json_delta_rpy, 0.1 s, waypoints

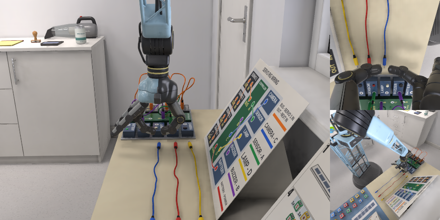R 629 67 49, -2 1 -100, -93 37 2, 14, tips 0 -19 158, 30 125 157, 0 18 160, -30 125 157. Base. Camera 339 -862 463, 30 89 -33, 95 -33 -2

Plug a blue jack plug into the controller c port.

{"arm": {"position": {"x": -0.4, "y": -1.4, "z": -17.9}, "rotation": {"roll": 0.2, "pitch": -0.3, "yaw": 0.9}, "thumb": {"thumb_x": 0.0, "thumb_y": 0.1, "thumb_z": 0.0}, "index": {"index_x": 0.0, "index_y": 0.2, "index_z": 0.4}, "middle": {"middle_x": 0.0, "middle_y": 0.1, "middle_z": 0.8}, "ring": {"ring_x": 0.0, "ring_y": -0.1, "ring_z": 0.1}}}
